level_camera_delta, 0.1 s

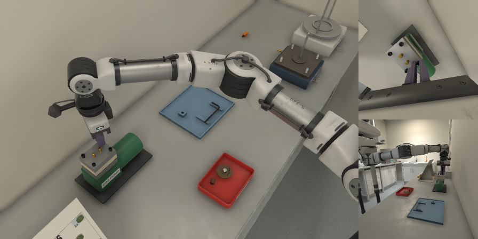R -197 719 557, 1 100 0, -46 1 89, 8. Base. Camera 866, 2 75 66, 100 -3 0

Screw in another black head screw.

R499500499501565500492 B500500500
